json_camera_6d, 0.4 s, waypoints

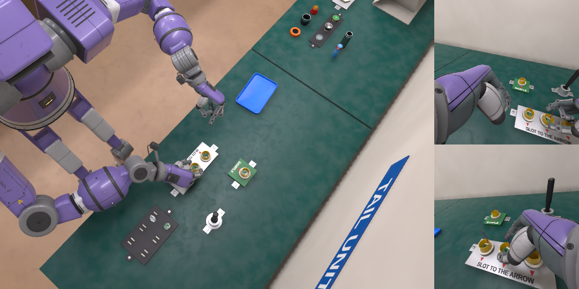R -79 78 1130, 39 -23 89, 80 57 -20, 20, tips 15 22 124, 15 72 125, 6 43 71, -10 41 63. L -23 -80 1101, -12 85 51, -99 -14 -1, 0, tips 21 -44 81, 18 -48 125, 6 -43 75, -10 -40 66. Base. Camera 1128, 5 -37 -93
{"right": {"position": [-0.079, 0.078, 1.130], "rotation": [0.462, -0.790, -0.403, 0.798, 0.569, -0.200], "gripper": 0.020, "thumb": [0.015, 0.022, 0.124], "index": [0.015, 0.072, 0.125], "middle": [0.006, 0.043, 0.071], "ring": [-0.010, 0.041, 0.063]}, "left": {"position": [-0.023, -0.080, 1.101], "rotation": [-0.065, 0.511, -0.857, -0.990, -0.139, -0.008], "gripper": 0.000, "thumb": [0.021, -0.044, 0.081], "index": [0.018, -0.048, 0.125], "middle": [0.006, -0.043, 0.075], "ring": [-0.010, -0.040, 0.066]}, "base": [0.000, 0.000, 0.000]}

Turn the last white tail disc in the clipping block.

{"right": {"position": [-0.089, 0.081, 1.112], "rotation": [0.465, -0.792, -0.394, 0.799, 0.568, -0.198], "gripper": 0.020, "thumb": [0.016, 0.022, 0.124], "index": [0.015, 0.071, 0.125], "middle": [0.007, 0.044, 0.074], "ring": [-0.010, 0.041, 0.066]}, "left": {"position": [-0.023, -0.079, 1.100], "rotation": [-0.080, 0.510, -0.857, -0.990, -0.141, 0.008], "gripper": 0.000, "thumb": [0.021, -0.044, 0.081], "index": [0.017, -0.048, 0.125], "middle": [0.006, -0.043, 0.075], "ring": [-0.010, -0.040, 0.066]}, "base": [0.000, 0.000, 0.000]}
